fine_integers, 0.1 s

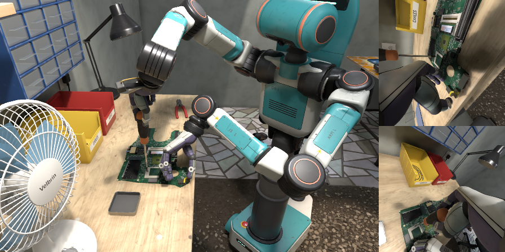R 590 -163 1083, -1 1 -100, -19 -98 -1, 25, tips 15 24 122, 23 63 123, 6 66 122, -8 28 64, -17 31 57. L 542 -59 909, 31 50 -80, -66 72 19, 45, tips 15 -17 122, 21 -77 123, 4 -78 123, -13 -78 120, -27 -80 107. Camera 917 402 1455, -57 -63 -53, -74 67 0
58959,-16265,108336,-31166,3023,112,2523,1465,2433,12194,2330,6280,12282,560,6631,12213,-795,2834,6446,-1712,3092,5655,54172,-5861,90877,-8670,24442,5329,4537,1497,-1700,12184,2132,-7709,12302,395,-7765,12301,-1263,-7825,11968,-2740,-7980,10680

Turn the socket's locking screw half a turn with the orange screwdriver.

57965,-16839,108183,-30866,2174,-471,1010,1610,4532,11586,2225,5268,11986,547,5523,11762,-811,2824,6356,-1647,3084,5773,54208,-5844,90831,-8671,24444,5336,4524,1504,-1677,12182,2129,-7714,12301,400,-7724,12295,-1261,-7844,11970,-2735,-7954,10699
